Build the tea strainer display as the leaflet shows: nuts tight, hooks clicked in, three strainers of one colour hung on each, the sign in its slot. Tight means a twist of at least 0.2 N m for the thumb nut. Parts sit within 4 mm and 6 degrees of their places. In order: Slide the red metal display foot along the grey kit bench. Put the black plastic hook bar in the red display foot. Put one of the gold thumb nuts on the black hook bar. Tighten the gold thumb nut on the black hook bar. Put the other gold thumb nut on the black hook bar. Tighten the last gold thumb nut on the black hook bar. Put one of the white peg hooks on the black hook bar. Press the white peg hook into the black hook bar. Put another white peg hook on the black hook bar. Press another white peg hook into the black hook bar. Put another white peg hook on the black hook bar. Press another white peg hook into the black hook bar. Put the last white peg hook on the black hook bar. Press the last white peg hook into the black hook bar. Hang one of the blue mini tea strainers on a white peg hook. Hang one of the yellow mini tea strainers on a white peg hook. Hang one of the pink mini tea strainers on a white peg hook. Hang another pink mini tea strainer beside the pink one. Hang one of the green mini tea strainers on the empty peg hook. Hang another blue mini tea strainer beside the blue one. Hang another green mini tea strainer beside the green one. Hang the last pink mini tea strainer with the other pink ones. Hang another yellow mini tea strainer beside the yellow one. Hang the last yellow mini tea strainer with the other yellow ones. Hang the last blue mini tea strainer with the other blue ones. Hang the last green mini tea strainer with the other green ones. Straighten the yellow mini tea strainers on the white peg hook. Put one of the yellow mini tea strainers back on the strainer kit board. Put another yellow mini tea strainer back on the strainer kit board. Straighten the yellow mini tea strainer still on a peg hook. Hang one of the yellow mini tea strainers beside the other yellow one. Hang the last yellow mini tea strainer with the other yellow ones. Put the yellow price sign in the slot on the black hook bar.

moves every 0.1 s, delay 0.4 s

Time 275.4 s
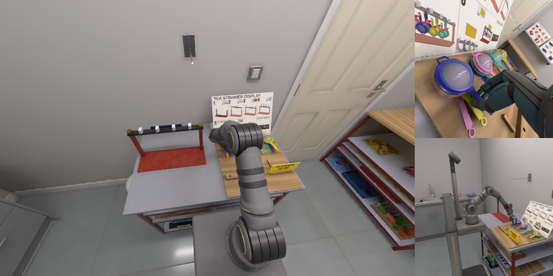C547 R536673385500600500593500537012t513525605i518549606m503550606e528573317 E492547

R501490500
R501480500
R500467499500498499500
R499459496500496497500
R495455488500487492500
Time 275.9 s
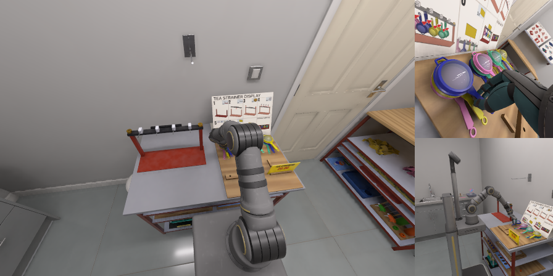C547 R536673385500600500593500537011t512527605i518549606m503550605e528573317 E492547

R490455480500477485500
R482462474500467479500
R475469472501462476500
R466477472501461475500
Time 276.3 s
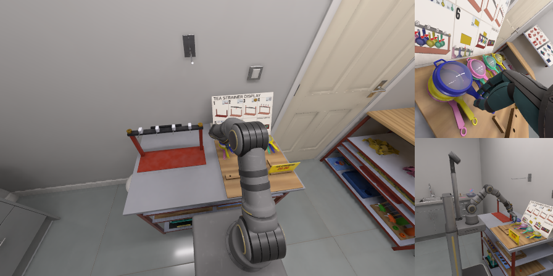C547 R536664384502600500592498539011t512527605i518549606m503550605e529569314 E492547

R459481473502460474500
R453483475503461473500
R448484476505461472500
R444484478506461472500
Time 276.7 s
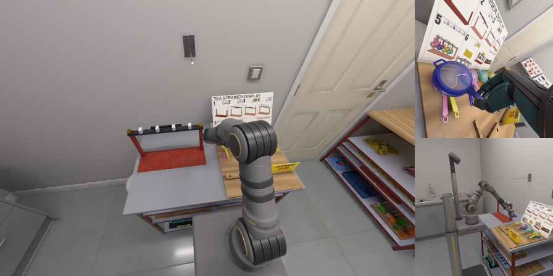C547 R531652377522597505572480567011t512527605i518549606m503550605e527559303 E492547

R440484479507461472500
R439484480509462473500
R438485481510462473500
R438487481511462473500
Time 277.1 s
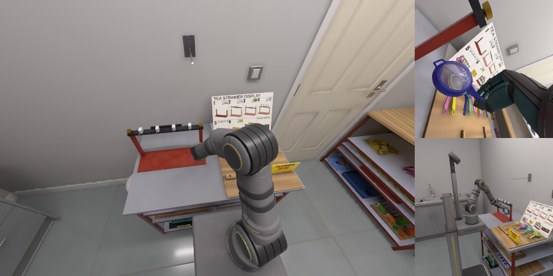C547 R517646369544587523529462588011t512527605i518549606m503550605e523555294 E492547

R438488482511462472500
R438489483512463472500
R438490484513463473500
R438491485514463473500
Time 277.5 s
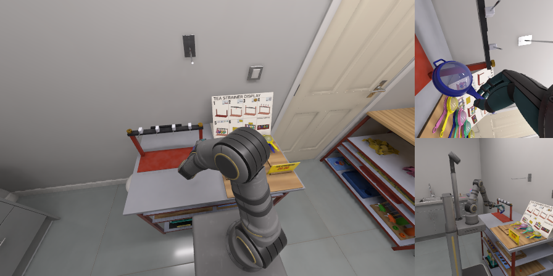C547 R498640364552568551478453585011t512527605i518549606m503550605e518554290 E492547

R439492486514463473500
R439493487515463473500
R440493488517463473500
R441494492518464474500
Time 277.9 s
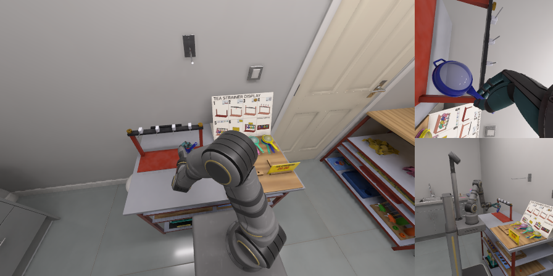C547 R478636360543545578434457561011t512527605i518549606m503550605e513556289 E492547

R444496497518466475500
R453499508516472478500
R462501519514478482500
R476503526509486488500
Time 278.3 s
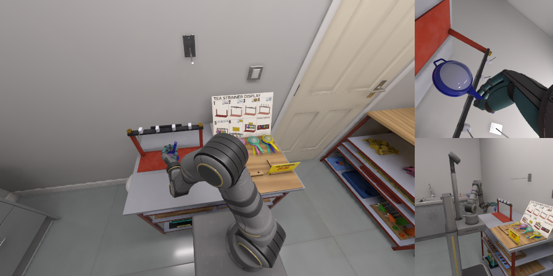C547 R458633356517520596406474522011t512527605i518549606m503550605e509558289 E492547

R487503527
R495502520
hold
hold
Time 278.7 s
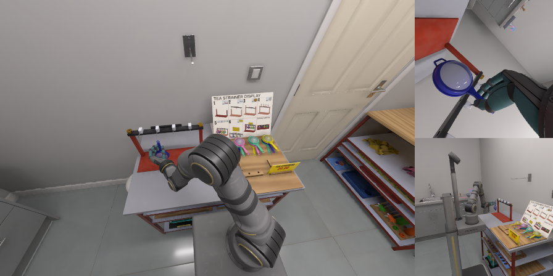C547 R441632358490502600401496490011t512527605i518549606m503550605e506560292 E492547

hold
hold
hold
hold
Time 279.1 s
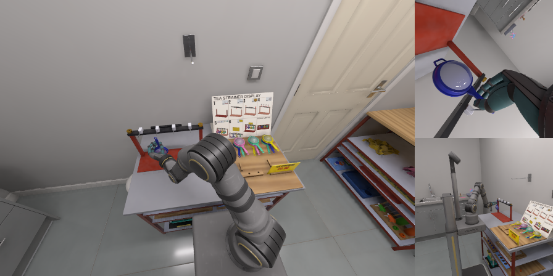C547 R439633363486500599401500486011t512527605i518549606m503550605e504563295 E492547

R500500506499499501500
R499501512498498502500
R498503518
R497503521498498501500
R497503523
R497503523
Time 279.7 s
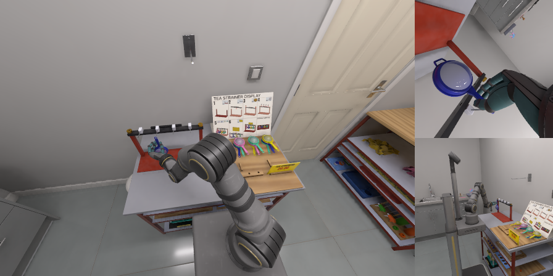C547 R439633364486500599401500486011t512527605i518549606m503550605e504563295 E492547

R497503524
R497503523
R498503519501500500500
R499503513
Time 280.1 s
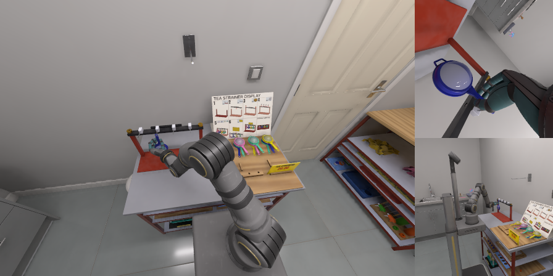C547 R437634370484502599401498484011t512527605i518549606m503550605e504565298 E492547

R500503507502500501500
R500502504502500501500
R501502502503500501500
R501501502
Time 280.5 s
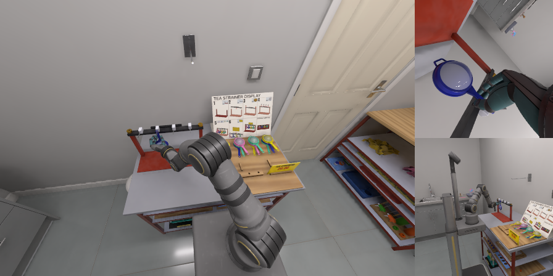C547 R436635377484502599401498484011t512527605i518549606m503550605e503569301 E492547

R501501501502500500500
hold
hold
hold
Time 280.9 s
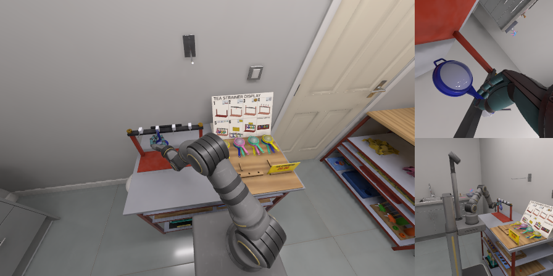C547 R436636378484499599401498484011t512527605i518549606m503550605e502571302 E492547

Rt501509498i499493498m500497499
Rt500503499i500498499m500499499
Rt500499500i500501500m500501500
Rt500499500m500502500
Rt500498500i500502500m500502500
Rt500498500i500503500m500503500
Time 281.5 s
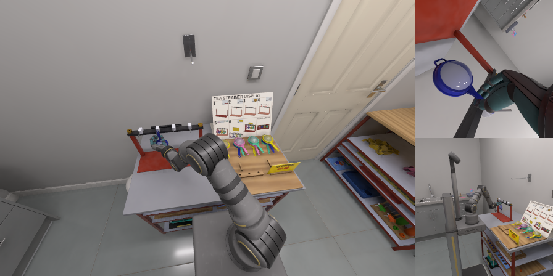C547 R436636379484498599401498484011t512527605i518549606m503550605e502571303 E492547

Rt501495500i500507500m500505500
Rt501497499i500506499
Rt501499499
hold
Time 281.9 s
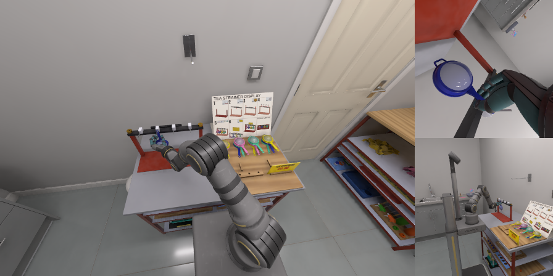C547 R436636379484498599401498484015t512524605i518551606m503552605e502571303 E492547

R501499499t500501500i499500500
R503499491i500499500
R505500479
R507500464
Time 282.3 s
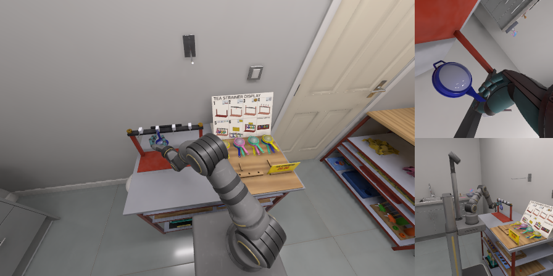C547 R436636379484498599401498484023t513521604i518557605m503557605e502571303 E492547

R510500452500501502500t500497500i500503500m501503500
R520499450496507508500
R532498455491515515500
R545497470487523523500m500501500
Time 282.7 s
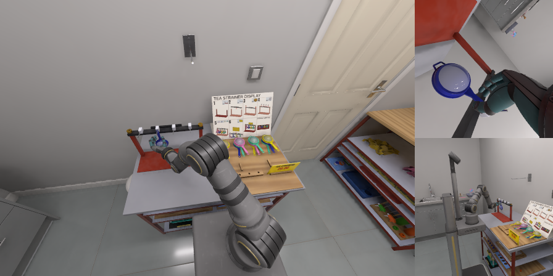C547 R437636375484498599401498484022t513522604i518557605m503557605e502570302 E492547

R554496483485530528500
R560496494485534531500
R563495501486536532500
R565495505487537532500
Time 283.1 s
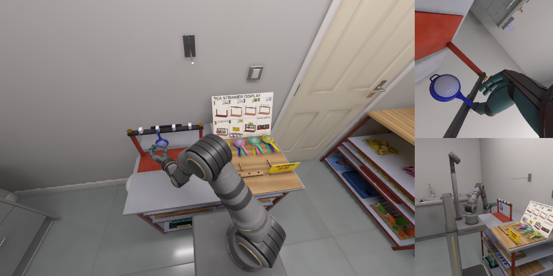C547 R443636360492502600401489492028t513519604i518559605m504560605e503566297 E492547

R565495507488537532500
R564495509489538532500
R563496511489538533500
R561496513490538533500
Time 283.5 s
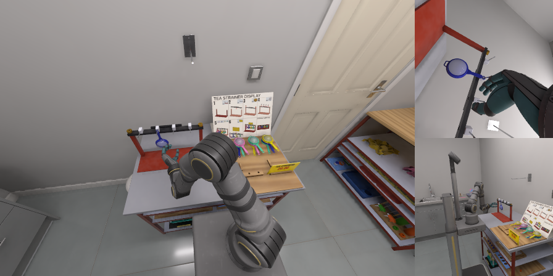C547 R462635358522521595413460529028t513519604i518560605m504560605e505562295 E492547

R561498515490538533500
R561499516491539532500
R561500518491539532500
R561500520492539532500
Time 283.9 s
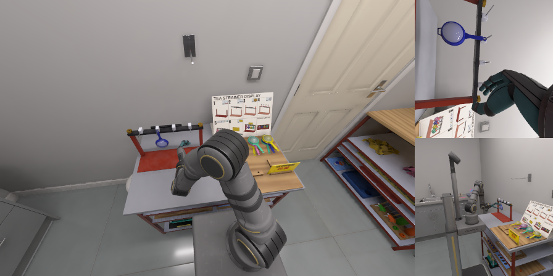C547 R482635360546544577449442563028t513519604i518560605m504560605e510559294 E492547

R561501521493539532500
R560501523494538532500
R558502524495538532500
R554503526497538532500
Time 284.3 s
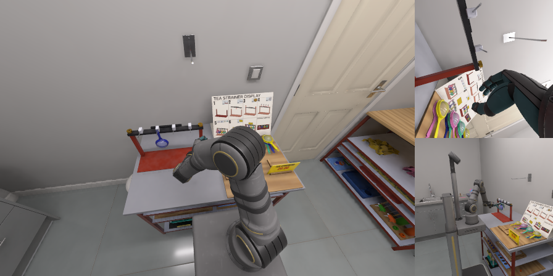C547 R501636364553568550501440580028t513519604i518560605m504560605e517556293 E492547

R550505528497539531500
R542510529497540530500
R534518530496540529500
R522532529495539527500
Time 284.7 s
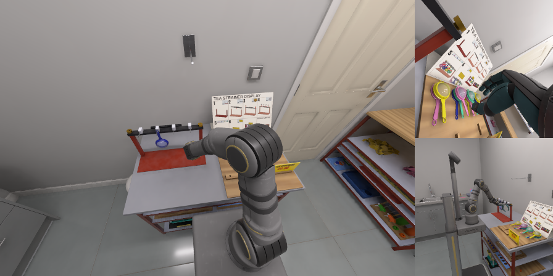C547 R519637370541588525552455572028t513519604i518560605m504560605e524554293 E492547

R512545527494536524500
R505554520495527517500
R501555512496517510500
R500548505
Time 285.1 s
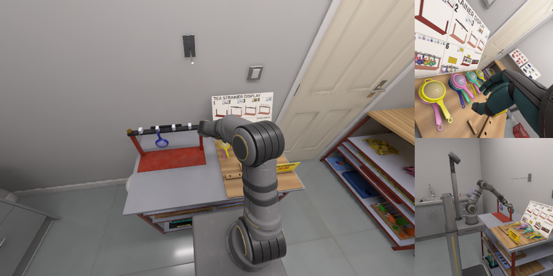C547 R531641378517598508589481542028t513519604i518560605m504560605e528556299 E492547

R500538501
R500524500
hold
hold
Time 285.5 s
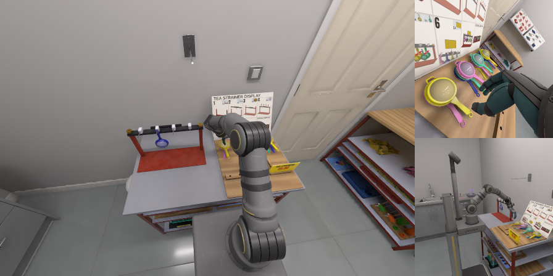C547 R533657384501600500599499515028t513519604i518560605m504560605e530568313 E492547

hold
hold
hold
hold
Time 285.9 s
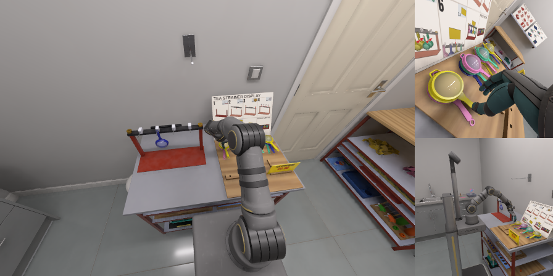C547 R533665384500600500599500513028t513519604i518560605m504560605e529573318 E492547

R501507500500499500500t500501500i500499500m500499500
R500515499500498500500t500505499i500497499m500498499
R500523498500497500500t500502500i500498500m500498500
R500526498t500502500m500499500
R500524499500498500500t500504500i500497500m500498500
R500520500t500500501i500499500
R500513500t500502500i500498500
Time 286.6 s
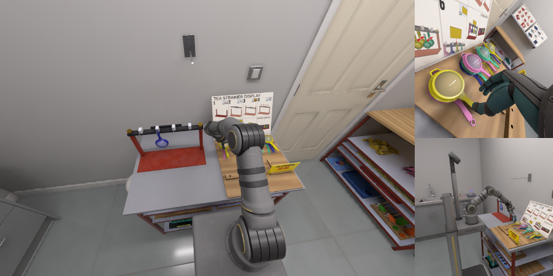C547 R533667384500600500599500514026t513520604i518559605m504559605e529574318 E492547

R501507500t500498500i500501500
Rt500499500
Rt500502500i500498500m500498500
Rt500504500i500496500m500496500
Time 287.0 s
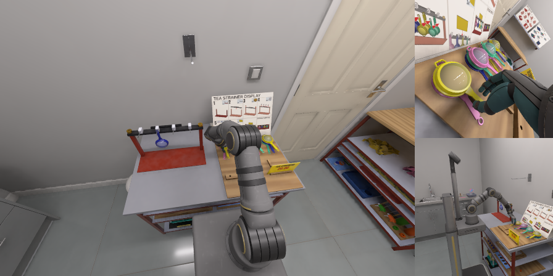C547 R532674384500600500599500517020t513524604i518556605m504557605e529577320 E492547

Rm500496500
Rt500504500i500496500m500496500
Rt500504500i500496500m500496500
Rt500499500i500496500m500495500
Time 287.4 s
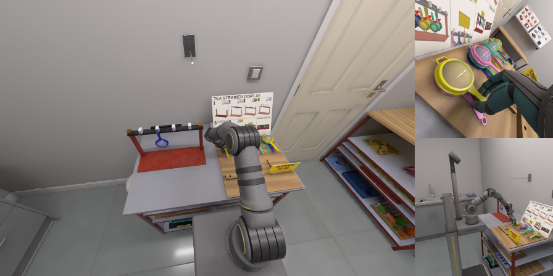C547 R533676384500600500599500517021t513523604i518556605m504556605e528578321 E492547

Rt500502500i500499500m500500499
Rt500506498i500498499m500500499
Rt501512496i500496498m500500499
Rt501510497m500498499
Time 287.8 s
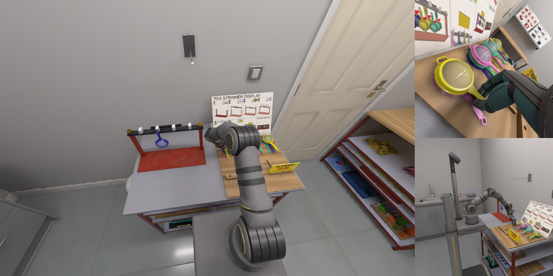C547 R533676384500600500599500517013t513526605i518552605m504552605e528578321 E492547

Ri500494498m500496499
hold
hold
R500490500i499494498
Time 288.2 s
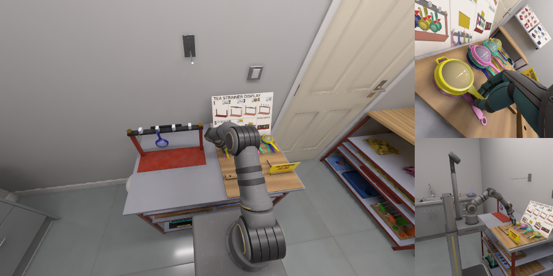C547 R533676384500600500599500517012t513528604i518551605m504552605e528578321 E492547

R500479500
R502466498500498498500
R505460496499494495500
R509464491498485488500
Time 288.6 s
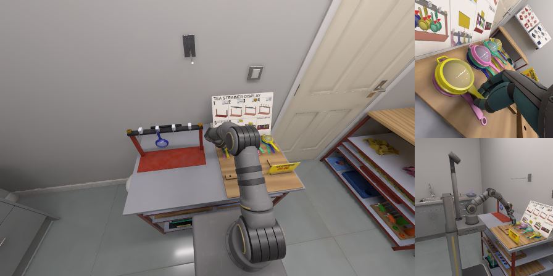C547 R533676384500600500599500517011t513528604i518551605m504552605e528578321 E492547

R511473487496476481500
R507483485495468475500
R499489484495463473500
R487492485495460472500
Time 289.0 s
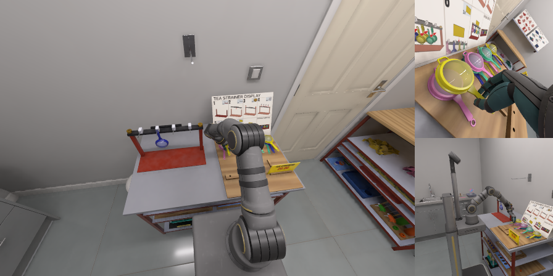C547 R533666383503600500598497520011t513528604i517551605m503551605e529574318 E492547

R476492485496459472500
R466491485497459472500
R458489484498459472500
R452487484499459471500
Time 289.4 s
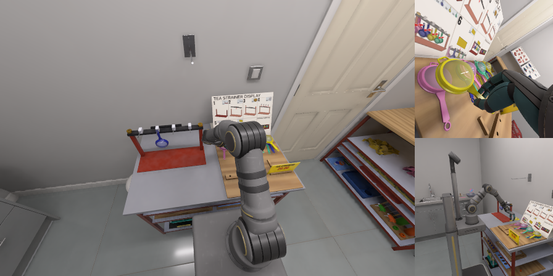C547 R536660379528596500582476552011t513528604i517551605m503551605e526567312 E492547

R448485484501460471500
R446484484503460471500
R445483484504460471500
R444482484506460471500
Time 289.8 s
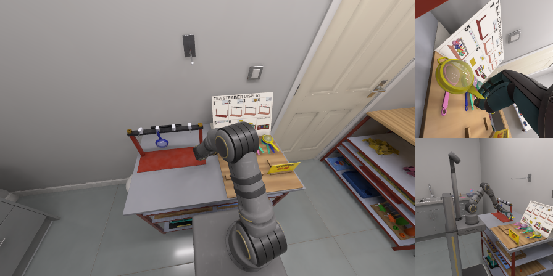C547 R526657374553583516541459581011t513528604i517551605m503551605e520564307 E492547

R444482485507460471500
R444482485508460472500
R444482486508460472500
R444481485509460473500
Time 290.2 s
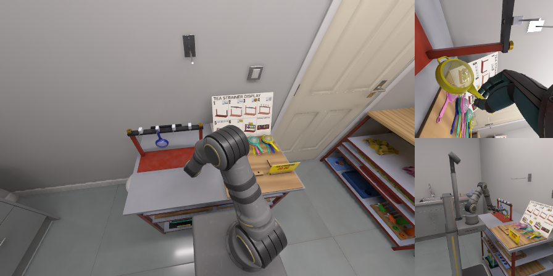C547 R510651370564564544489452587011t513528604i517551605m503551605e513563302 E492547

R445480485510460473500
R447480484511459474500t499508498
R449479484512459474500
R454480485513459474500
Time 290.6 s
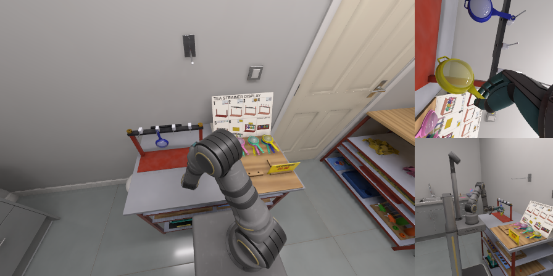C547 R491645367554540574439457567011t513528604i517551605m503551605e508563298 E492547

R459481487514461475500
R466485497513467477500
R474490509511474481500
R483495520508483487500
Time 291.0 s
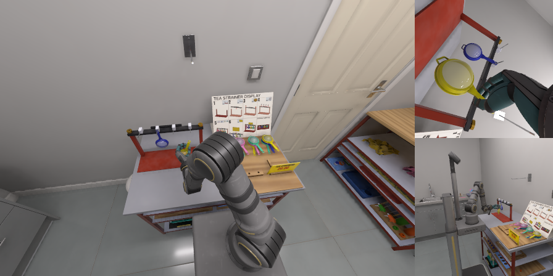C547 R473638362524518595408474528011t512528604i517551605m503551605e507560293 E492547

R491499524
R497501519t501509498
hold
hold
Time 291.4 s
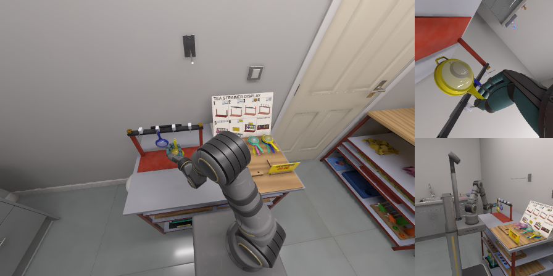C547 R460635361491502600400496491011t512527604i517551605m503551605e510560291 E492547

hold
hold
hold
hold
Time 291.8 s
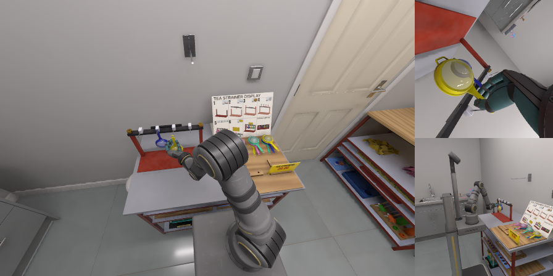C547 R459633366486500599401500486011t512528605i517551605m503551605e510559294 E492547

R499501506501501501500
R498503512502502501500
R498504518
R498503521t502509497i500495499
R498503522
R498503523
R498503523
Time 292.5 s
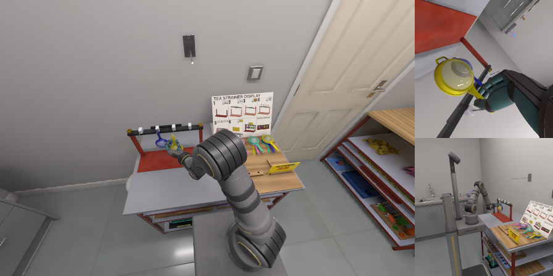C547 R459633368487499599401500487011t512528605i517551605m503551605e509560295 E492547

R498503522
R499502518
R500503513501500501500
R501503508502500501500
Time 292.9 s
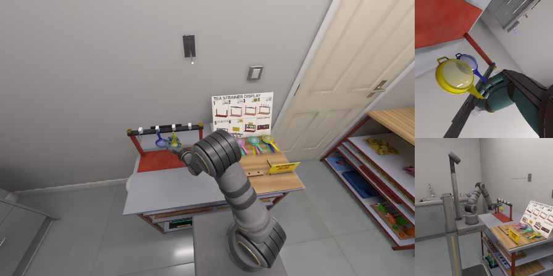C547 R458634375488498599401500488011t513528604i518551605m503551605e507563298 E492547

R500502504503500501500
R501502502503500500500
R501501501
R501501501502500500500
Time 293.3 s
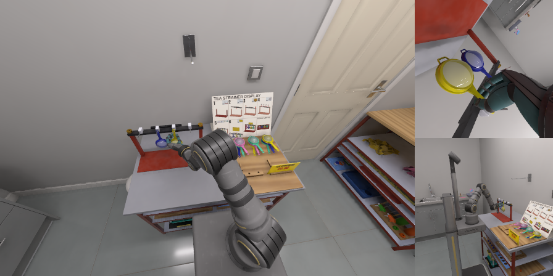C547 R457635381488498599401499488011t513528604i518551605m503551605e506566301 E492547

hold
hold
hold
Rt500506498i500496499m500497499
